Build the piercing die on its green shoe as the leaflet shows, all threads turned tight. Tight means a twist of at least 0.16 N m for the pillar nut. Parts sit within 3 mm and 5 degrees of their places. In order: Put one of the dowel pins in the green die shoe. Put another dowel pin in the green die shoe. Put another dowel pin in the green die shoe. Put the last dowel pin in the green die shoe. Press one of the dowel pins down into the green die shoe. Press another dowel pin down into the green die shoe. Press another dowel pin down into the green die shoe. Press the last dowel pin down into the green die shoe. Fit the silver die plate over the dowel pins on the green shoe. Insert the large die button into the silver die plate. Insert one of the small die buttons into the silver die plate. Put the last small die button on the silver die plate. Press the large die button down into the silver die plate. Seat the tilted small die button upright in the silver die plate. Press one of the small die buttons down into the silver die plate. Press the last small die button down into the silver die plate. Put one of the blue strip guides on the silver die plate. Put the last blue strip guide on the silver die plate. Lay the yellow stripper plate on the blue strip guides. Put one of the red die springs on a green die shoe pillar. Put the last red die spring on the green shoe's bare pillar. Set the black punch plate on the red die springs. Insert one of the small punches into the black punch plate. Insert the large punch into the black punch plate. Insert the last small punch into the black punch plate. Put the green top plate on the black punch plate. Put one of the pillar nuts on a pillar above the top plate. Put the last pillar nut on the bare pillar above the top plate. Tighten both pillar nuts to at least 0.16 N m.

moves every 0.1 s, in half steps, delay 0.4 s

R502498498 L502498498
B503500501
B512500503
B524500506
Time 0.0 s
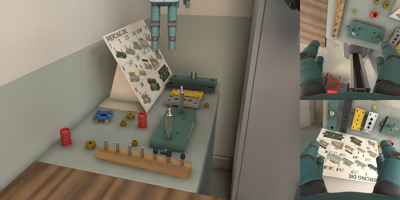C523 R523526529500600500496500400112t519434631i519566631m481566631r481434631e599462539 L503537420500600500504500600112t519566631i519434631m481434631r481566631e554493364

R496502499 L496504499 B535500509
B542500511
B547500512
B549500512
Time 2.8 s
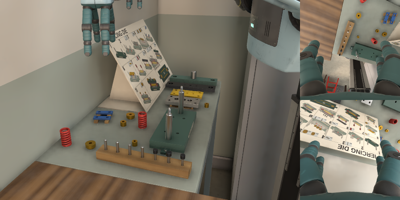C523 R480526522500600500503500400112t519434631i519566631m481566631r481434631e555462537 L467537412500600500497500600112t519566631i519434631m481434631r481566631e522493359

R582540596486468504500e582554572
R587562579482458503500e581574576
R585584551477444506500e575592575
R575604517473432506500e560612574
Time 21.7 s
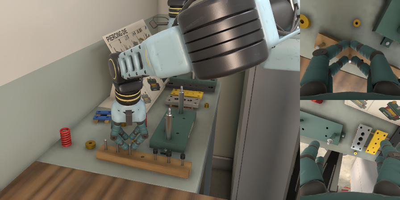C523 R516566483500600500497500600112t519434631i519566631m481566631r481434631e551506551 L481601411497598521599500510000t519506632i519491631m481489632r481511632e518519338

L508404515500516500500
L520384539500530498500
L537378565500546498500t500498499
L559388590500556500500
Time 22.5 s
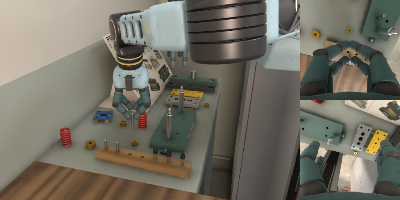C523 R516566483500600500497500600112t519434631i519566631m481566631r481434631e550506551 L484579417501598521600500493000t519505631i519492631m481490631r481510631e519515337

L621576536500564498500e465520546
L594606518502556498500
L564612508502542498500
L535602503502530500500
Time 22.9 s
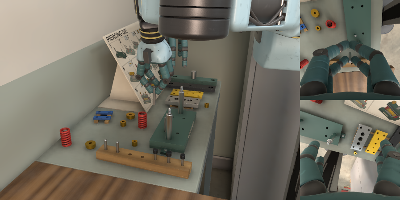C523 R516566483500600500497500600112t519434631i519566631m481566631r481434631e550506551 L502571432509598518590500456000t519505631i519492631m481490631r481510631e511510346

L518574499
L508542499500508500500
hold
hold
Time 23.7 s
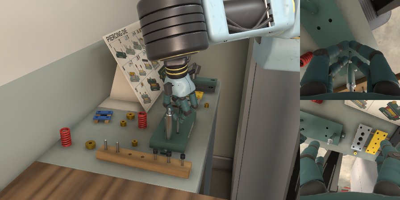C523 R516566483500600500497500600112t519434631i519566631m481566631r481434631e551506551 L518595436515598514569500427000t519505631i519492631m481490631r481510631e504519355

L500502500
L500504500
L502506500
L502508500t500499499
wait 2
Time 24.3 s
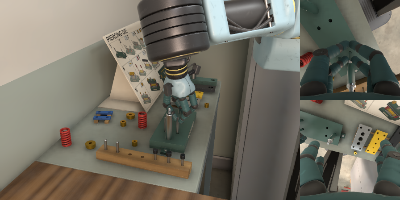C523 R516566483500600500497500600112t519434631i519566631m481566631r481434631e551506551 L517595436516598515569500427000t519505631i519492631m481490631r481510631e505519355

Lt500498499r500495498
hold
hold
hold
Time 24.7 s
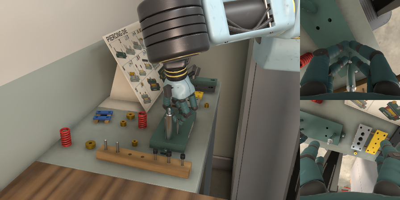C523 R516566483500600500497500600112t519434631i519566631m481566631r481434631e551506551 L517596436516598515569500427000t519505631i519492631m481490631r481510631e505519355

hold
L502502500i500504498
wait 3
L502494500i500503499
L502488500
L502488500
hold
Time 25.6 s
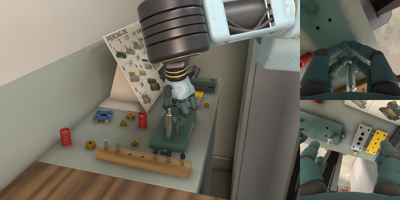C523 R516566483500600500497500600112t519434631i519566631m481566631r481434631e551506551 L517597436516598515569500427000t519505631i519492630m481490631r481510631e505519355

hold
hold
L504500501498500502500
L505502503495500505500
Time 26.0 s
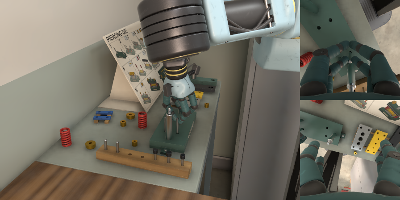C523 R516566483500600500497500600112t519434631i519566631m481566631r481434631e551506551 L517595436516598515569500427000t519505631i519492630m481490631r481510631e505519354

L505504503
L504506501
L502508500
L502508500
hold
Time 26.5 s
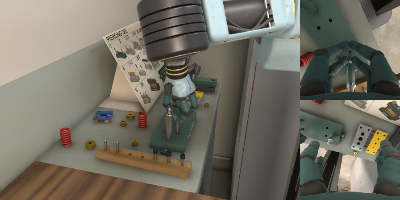C523 R516566483500600500497500600112t519434631i519566631m481566631r481434631e551506551 L518595436514598514569500427000t519505631i519492630m481490631r481510631e504519355

hold
hold
R511516519500508500500t500512500i500488500m500488500r500512500 Lt500499500i500502499m500504499r500496499
R522534539500516500500 Lt500504500i500497500m500499499r500500499
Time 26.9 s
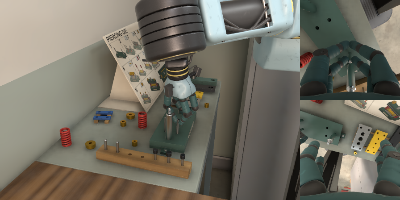C523 R516566483500600500497500600112t519434631i519566631m481566631r481434631e551506551 L518597436514598513569500427000t519505631i519492630m481490631r481510631e504519356

R537556567500526500500t500511499i500489499m500489499r500511499 Lt500510500i500492500m500495500r500505500
R546570584500532500500t500511499i500490499m500490499r500510499 L502494502t500511500i500491500m500493500r500506500
R546574590500536500500t500511500i500489500m500489500r500511500 L498466502500496500500r500506500
R546572584500534500500t500507501i500490501m500490501r500510501 L487436508500490500500e501470496
R539560569500528500500t500523498i500464496m500464496r500536496 L449422522500474500500e497460507
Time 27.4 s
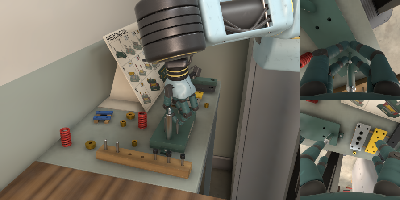C523 R517568485500600500500500600098t519444632i519557632m481557632r481443632e552507553 L518597436514598513569500427000t519506631i519491630m481490631r481511631e504519356

R530546552502522500500t500508500i500489500m500489500r500511500 L406428535500458500500
R519528533t500496499i500506499m500506499r500494499 L367448533502444500500
Rt500489500 L349468516502436500500
Rt500493500i500511500m500511500r500489500 L346490475502432500500
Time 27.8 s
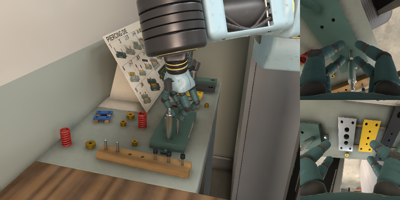C523 R525581501500600499521501598070t519457631i519543632m481543632r481457632e565513563 L516591437513598513571500430018t519517631i519483631m481483631r481517631e504518356

L358508435502430500500
L386528392502430502500
L415542370502432502500
L445562371500440502500
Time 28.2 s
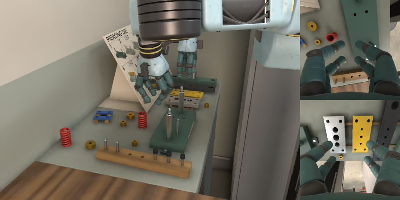C523 R528586507500600500529500596063t519460631i519539631m481539631r481461631e573515566 L498583441510598517587500450019t519517631i519483631m481483631r481518631e503513358

L467576390500450502500
L485580429500468502500e524514472
L494570464e507510493
L498544488e497510505
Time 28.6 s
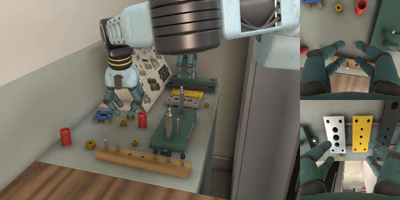C523 R528586507500600500529500596069t519457631i519543631m481543631r481457631e573515566 L476587425502598521600499492019t519517631i519483631m481483631r481518631e508515349

L502522498
R502500500 L502506500498500500500
hold
hold
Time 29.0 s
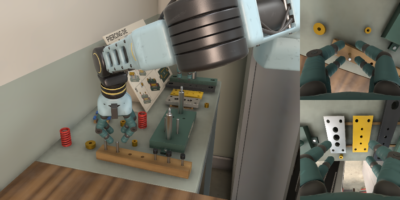C523 R528586507500600500528500596069t519457631i519543631m481543631r481457631e573516566 L473599414498598522599500510019t519517631i519483631m481483631r481518631e514518342

hold
hold
hold
R502500502
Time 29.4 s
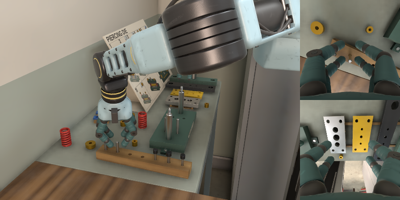C523 R528586507500600500528500596069t519457631i519543631m481543631r481457631e573516566 L473601413498598521599500511019t519517631i519483631m481483631r481518631e514519343

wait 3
Lt500496500i500504500m500505500r500496500
hold
Lt500496500m500505500r500496500
Lt500496500i500504500m500505500r500496500
Lt500496500m500505500r500496500
Lt500496500i500504500m500505500r500496500
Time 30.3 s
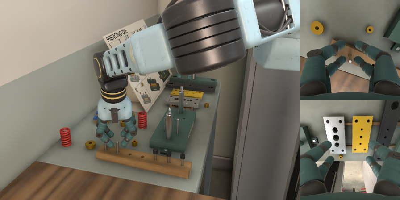C523 R528586507500600500528500596069t519457631i519543631m481543631r481457631e573516566 L473601414498598521599500510015t519515631i519484631m481485631r481516631e514519343

Lt500496500i500504500m500501500r500501500
Lt500496500i500504501r500501500
Lt500496501i500504501
Lt500497500i500504500
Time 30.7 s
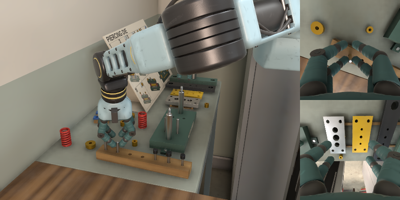C523 R528586507500600500528500596069t519457631i519543631m481543631r481457631e573516566 L473601414498598521599500510006t519510631i519488631m481490631r481512631e514519343

L502498500t500499499i500503499m500505499r500496499
L502486500t500496497i500508496m500509496r500491497
L502470500500498500500t500498498i500504497m500506498r500494498
L505440503500490500500r500495498
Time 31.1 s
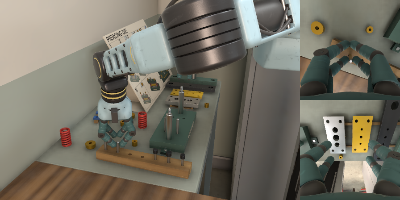C523 R528586507500600500528500596069t519457631i519543631m481543631r481457631e573516566 L473601414498598521599500510000t519506632i519492632m481490631r481513631e514519343

L512414510500476500500
L537400541500444500500
L564404575500410500500
L592434607500382500500e455474552
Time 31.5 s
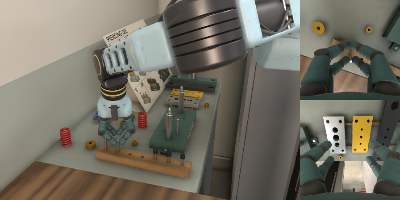C523 R528586507500600500528500596069t519457631i519543631m481543631r481457631e573516566 L473598414498598521599500511000t519506630i519493631m481492631r481512631e514519342

L605468625500370500500e427476592
L612502632500364500500e410488638
L610524635502364500500e410502676
L607542629502366500500
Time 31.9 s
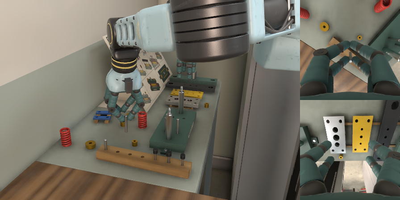C523 R528586507500600500528500596069t519457631i519543631m481543631r481457631e573516566 L479583421491598519590500544000t519506630i519493630m481491631r481512631e515515341

L600554620502374502500
L579562591502400502500
L556562560502430502500
R502498498 L531544530502462500500
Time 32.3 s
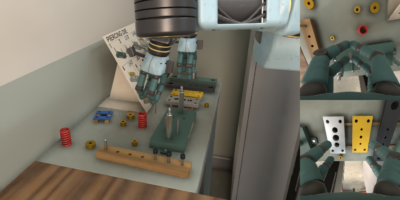C523 R528586507500600500528500596069t519457631i519543631m481543631r481457631e573516566 L496583442480598506535501594000t519506630i519493630m481491631r481512631e502512361

L514524510502482500500
hold
hold
hold
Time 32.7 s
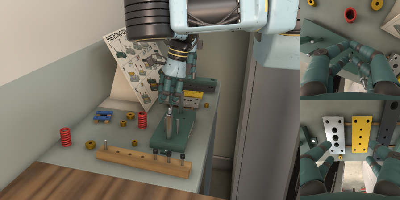C523 R528586507500600500528500596069t519457631i519543631m481543631r481457631e573515566 L508593457479598495481501598000t519506630i519493630m481491631r481512631e495520388

hold
hold
L499498496
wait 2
L502498498
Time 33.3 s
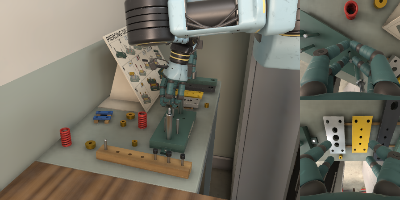C523 R528586507500600500528500596069t519457631i519543631m481543631r481457631e573515566 L509595458480598495476501597000t519506630i519493630m481491631r481512631e496522391

L502498498
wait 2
L502500498502500498500
L501502496
L501504496
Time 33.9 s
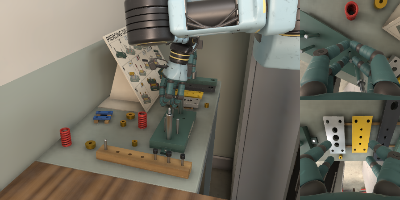C523 R528586507500600500528500596069t519457631i519543631m481543631r481457631e573515566 L509595458480598495476501597000t519506630i519493630m481491631r481512631e495522391

L501506496
L502508498
L502508498
hold
hold
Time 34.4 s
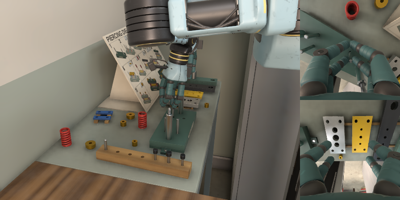C523 R528586507500600500528500596069t519457631i519543631m481543631r481457631e573515566 L509595457481598495476500597000t519506630i519493630m481491631r481512631e495522390

hold
hold
hold
L502502500
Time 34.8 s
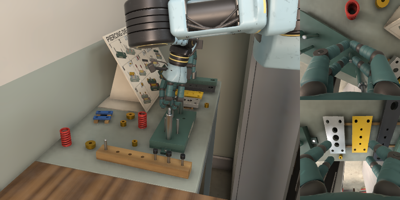C523 R528586507500600500528500596069t519457631i519543631m481543631r481457631e573515566 L508596457481598495476500597000t519506630i519493630m481491631r481512631e496523390

hold
hold
hold
Lm500505498
Lt500501500i500500499m500502499r500498499
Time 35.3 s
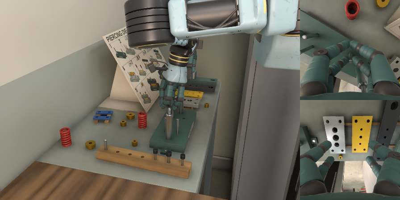C523 R528586507500600500528500596069t519457631i519543631m481543631r481457631e573515566 L509596457481598495476500597000t519506630i519493630m481491631r481512631e496523390

Lt500507501i500494501m500496500r500502500
Lt500510501i500491501m500492500r500505500
Lt500509501i500491501m500492500
Lt500505500
hold
